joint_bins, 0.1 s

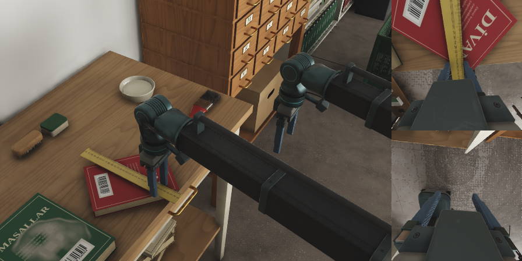R joints 13 91 91 0 -90 -13, 620 -300 909, 0 0 -100, 0 -100 0, 80. L joints -10 186 189 0 -90 10, 813 31 908, -1 0 -100, 0 -100 0, 33. Torso joints 658. Camera 342 629 1776, 39 -64 -67, -85 -53 1

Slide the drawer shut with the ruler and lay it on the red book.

128 128 128 128 128 128 255 128 128 128 128 128 128 2 126
